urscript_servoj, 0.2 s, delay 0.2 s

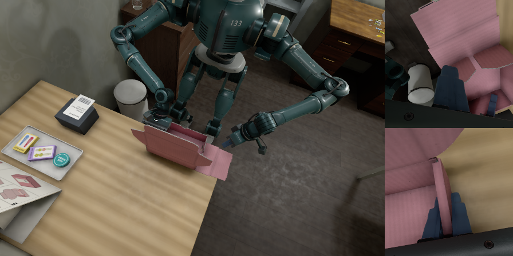R joints 78 24 -99 91 -142 64 -101, 585 -65 829, 63 4 -77, 8 -100 1, 9. L joints 89 61 -96 102 -80 63 -84, 481 231 895, 14 -38 -92, 83 -46 32, 0. Torso joints 351. Base. Camera 900 179 1632, -49 -12 -86, -43 90 12
servoj([1.3559, 0.4259, -1.7226, 1.5951, -2.4722, 1.1199, -1.7690]) # right
rq_move(234) # right
servoj([1.5527, 1.0667, -1.6778, 1.7854, -1.3885, 1.0942, -1.4687]) # left
rq_move(255) # left
set_torso([0.351])
set_base([0.000, 0.000, 0.0000])

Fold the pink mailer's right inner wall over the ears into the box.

servoj([1.3393, 0.4142, -1.7312, 1.5626, -2.4630, 1.1046, -1.7758]) # right
rq_move(255) # right
servoj([1.2895, 1.2861, -1.6013, 1.6777, -1.0954, 0.9017, -2.4572]) # left
set_base([0.000, 0.000, 0.0003])
